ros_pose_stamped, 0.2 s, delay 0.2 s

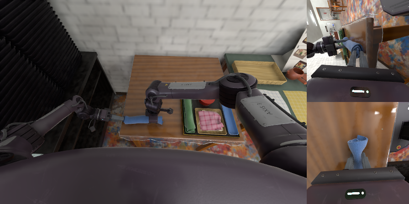R 403 17 722, 1 0 -100, -100 0 -1, 22. L 393 214 727, 0 -93 -37, 17 37 -91, 10. Base. Head 3 60. Camera 122 6 1432, 50 2 -87, 5 -100 0
right_pose: {position: {x: 0.4033, y: 0.0173, z: 0.7224}, orientation: {x: -0.707, y: 0.707, z: -0.002, w: 0.002}}
right_gripper: {position: 0.0217}
left_pose: {position: {x: 0.3934, y: 0.2141, z: 0.7270}, orientation: {x: 0.072, y: 0.826, z: -0.557, w: 0.049}}
left_gripper: {position: 0.0098}
base: {forward: 0.0000, left: 0.0000, turn_left: 0.000}
head: {pan: 0.051, tilt: 1.048}

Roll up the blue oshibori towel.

right_pose: {position: {x: 0.4033, y: 0.0173, z: 0.7223}, orientation: {x: -0.707, y: 0.707, z: -0.002, w: 0.002}}
right_gripper: {position: 0.0197}
left_pose: {position: {x: 0.3926, y: 0.2131, z: 0.7278}, orientation: {x: 0.072, y: 0.826, z: -0.557, w: 0.049}}
left_gripper: {position: 0.0099}
base: {forward: 0.0001, left: 0.0000, turn_left: 0.000}
